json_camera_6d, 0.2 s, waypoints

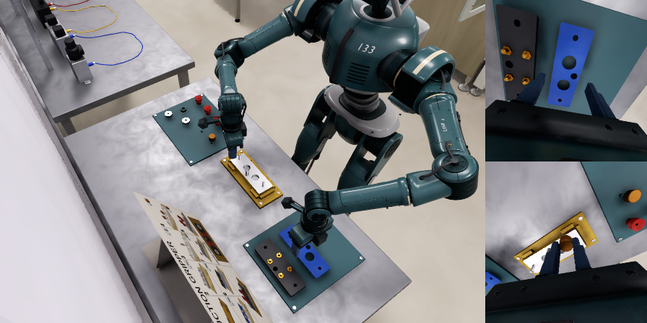R -34 -33 1217, 0 62 79, -24 -76 60, 23. L 181 235 1059, 0 62 78, 83 -44 35, 72. Base. Camera 1035, 0 -62 -78
{"right": {"position": [-0.034, -0.033, 1.217], "rotation": [-0.970, 0.188, -0.152, -0.242, -0.763, 0.600], "gripper": 0.023}, "left": {"position": [0.181, 0.235, 1.059], "rotation": [-0.564, -0.644, 0.517, 0.826, -0.442, 0.349], "gripper": 0.072}, "base": [0.000, 0.000, 0.000]}

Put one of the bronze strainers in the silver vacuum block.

{"right": {"position": [0.010, -0.007, 1.198], "rotation": [-0.970, 0.189, -0.153, -0.243, -0.761, 0.601], "gripper": 0.011}, "left": {"position": [0.181, 0.235, 1.060], "rotation": [-0.563, -0.644, 0.517, 0.826, -0.442, 0.349], "gripper": 0.072}, "base": [0.000, 0.000, 0.000]}
